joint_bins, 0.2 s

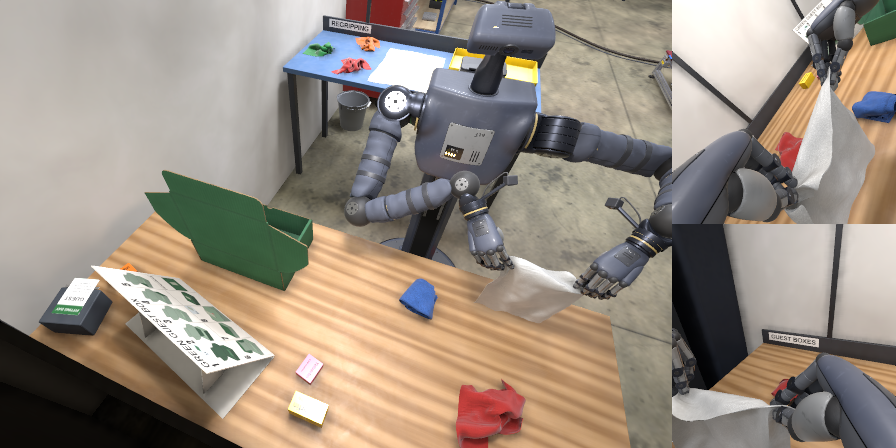R joints 49 8 -64 125 13 -84 93, 427 151 271, 11 68 -73, 98 3 17, 0, tips 15 46 123, 22 53 127, 2 47 125, -12 47 122, -27 49 110. L joints 131 100 -125 124 100 -52 -17, 426 333 258, 13 -11 -98, -75 64 -17, 0, tips 15 -39 125, 21 -52 126, 2 -50 127, -13 -47 122, -28 -49 109. Torso joints 724. Base. Camera 1003 -134 962, -62 -18 -76, -30 95 2

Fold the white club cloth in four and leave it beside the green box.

124 127 122 127 122 129 128 0 128 128 128 128 128 128 128 128 128 128 128 128 128 128 128 117 136 129 131 125 133 121 0 128 128 128 128 128 128 128 128 128 128 128 128 128 128 128 127 128 128 128
